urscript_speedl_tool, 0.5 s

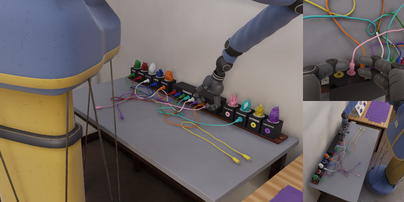R 283 661 1450, -23 93 29, -65 -37 66, 19, tips 0 -21 159, 15 19 160, -15 22 161. Base. Camera 723, 1 41 91, 100 -2 0

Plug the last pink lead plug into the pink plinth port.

speedl(in_tool([0.160, 0.136, -0.016, 0.08, 0.30, -0.81]), a=5)
rq_move(225)
set_thumb([0.000, 0.000, 0.000])
set_index([0.000, 0.000, 0.000])
set_middle([0.000, -0.006, 0.000])
set_base([0.000, 0.000, 0.002])
